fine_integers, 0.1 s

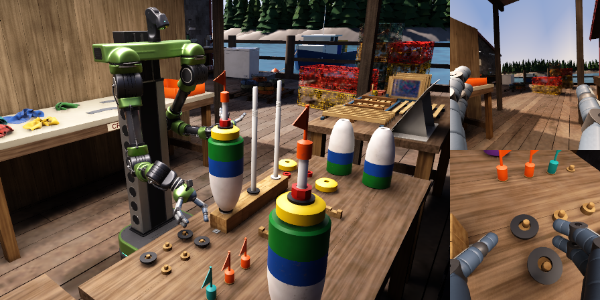R 661 -407 71, 78 -34 -53, -30 -94 16, 68, tips 0 -43 145, 12 42 146, -12 42 146. L 178 441 231, -39 84 38, 88 46 -12, 126, tips 0 75 145, 12 -74 147, -12 -74 147. Base. Camera 1427 -1177 726, -59 73 -34, 78 63 -1
66137,-40704,7097,25074,-2696,13313,6796,0,-4291,14527,1151,4228,14605,-1152,4203,14641,17757,44068,23122,-7249,-9877,-8798,12610,0,7515,14545,1152,-7407,14654,-1151,-7407,14654,0,0,0

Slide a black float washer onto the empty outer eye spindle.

66607,-40842,6707,25076,-2699,13311,6855,0,-4317,14528,1151,4261,14607,-1151,4236,14642,17765,44054,23127,-7245,-9884,-8803,12610,0,7519,14543,1152,-7410,14652,-1151,-7410,14652,-1,1,1
